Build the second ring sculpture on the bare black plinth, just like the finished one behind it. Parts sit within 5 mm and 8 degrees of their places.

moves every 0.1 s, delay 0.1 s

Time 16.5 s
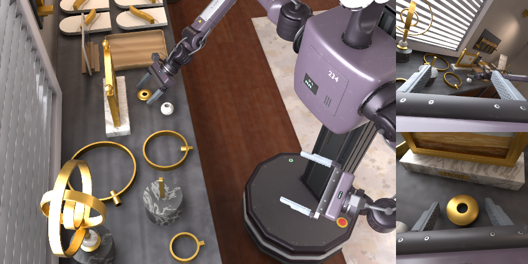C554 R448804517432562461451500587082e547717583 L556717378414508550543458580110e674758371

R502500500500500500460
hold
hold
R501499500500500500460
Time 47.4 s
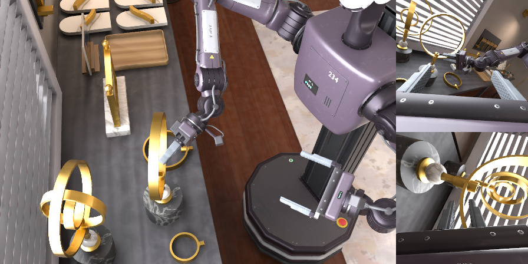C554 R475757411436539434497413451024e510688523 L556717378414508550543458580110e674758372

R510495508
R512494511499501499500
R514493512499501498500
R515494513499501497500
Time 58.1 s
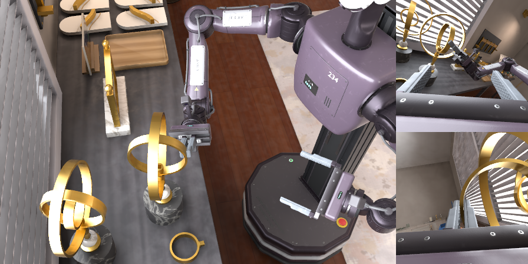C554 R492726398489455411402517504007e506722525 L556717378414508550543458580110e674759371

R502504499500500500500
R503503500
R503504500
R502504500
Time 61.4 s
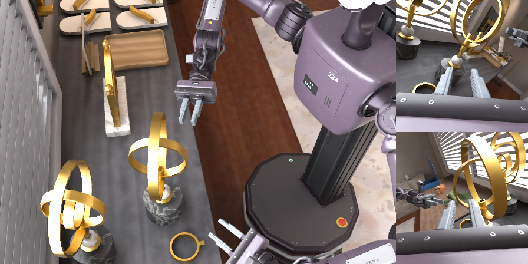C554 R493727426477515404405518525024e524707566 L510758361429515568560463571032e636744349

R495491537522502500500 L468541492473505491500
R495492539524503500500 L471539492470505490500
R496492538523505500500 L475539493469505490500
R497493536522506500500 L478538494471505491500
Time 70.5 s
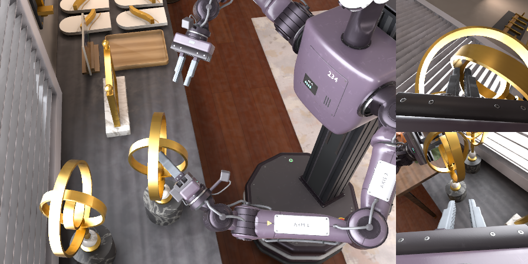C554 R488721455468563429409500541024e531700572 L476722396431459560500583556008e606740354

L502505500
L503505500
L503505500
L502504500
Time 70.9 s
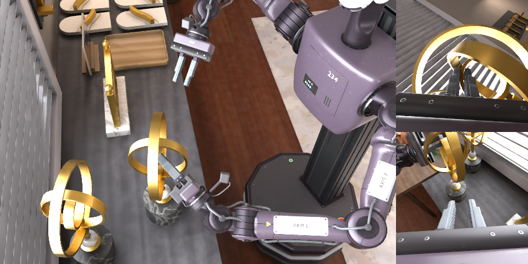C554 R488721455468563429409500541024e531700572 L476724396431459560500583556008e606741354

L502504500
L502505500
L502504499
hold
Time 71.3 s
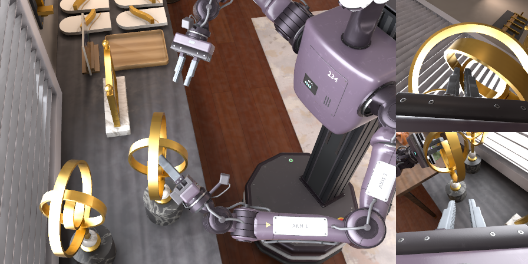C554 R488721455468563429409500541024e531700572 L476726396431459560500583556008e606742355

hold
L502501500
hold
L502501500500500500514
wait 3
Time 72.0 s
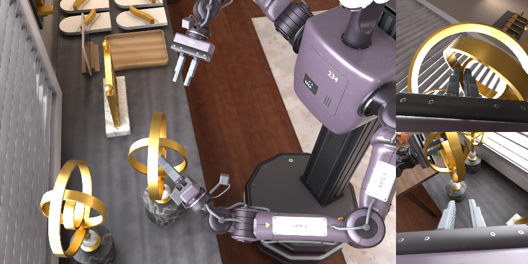C554 R488721455468563429409500541024e531700572 L476726396431459560500583557008e605742355

L503500499
hold
hold
hold
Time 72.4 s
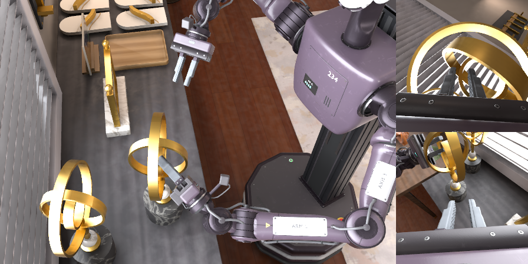C554 R488721455468563429409500541024e531700572 L476726396431459560500583556022e606742355

R502499499500500500540 L504501498
R502499499500500500540 L506502496
R503500499500500500540 L509504494
R503500499500500500540 L511505491
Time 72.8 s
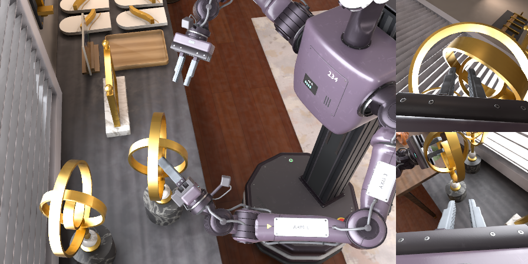C554 R488721455468563429409500541024e531699572 L477727395431459560500583556022e606742355

R502500499500500500540 L514507489
R502499499500500500540 L516507488
R503499500500500500540 L520509484
R503499500500499500540 L524510479500500500540
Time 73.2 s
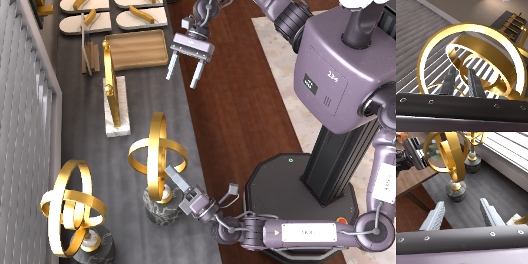C554 R488721455468563429409500541064e531699571 L482730390431459560500583556022e611743353

R502500499500499500539 L529512471500500500540
R502500499500500500500 L531512464499501501540
L530514461499501501540
L527514462500500500540
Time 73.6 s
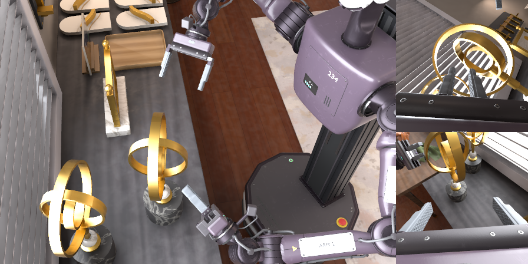C554 R488721455468563429409500541110e531700572 L494735377431460561500583555031e621743350

L521511471501500500540
L515507481501500501540
L508503491500500501540
L503501497500500500528
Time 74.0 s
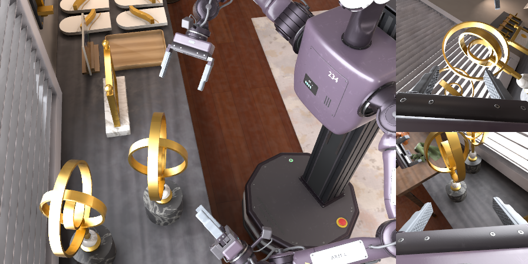C554 R488721455468563429409500541110e531700572 L502739366431459560500583556089e627744350

hold
hold
hold
hold
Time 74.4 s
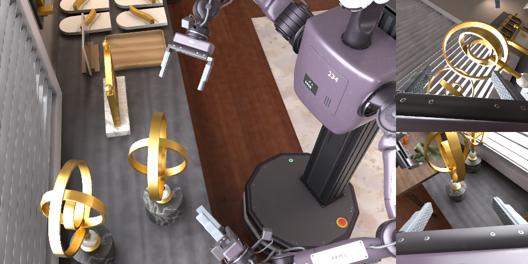C554 R488721455468563429409500541110e531700572 L502739365431459560500583556110e627744350

hold
hold
hold
hold
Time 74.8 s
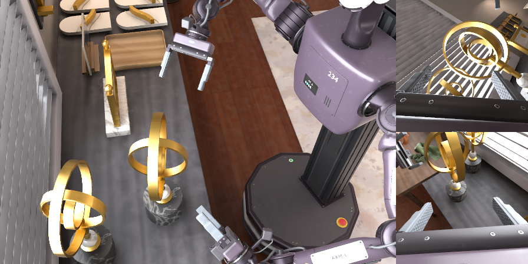C554 R488721455468563429409500541110e531700572 L502739365431459560500583556110e627744350

hold
hold
hold
hold
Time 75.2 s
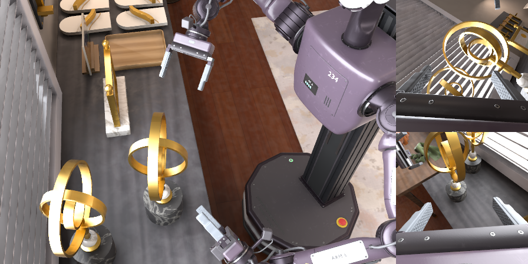C554 R488721455468563429409500541110e531700572 L502739365431459560500583556110e627744350

done
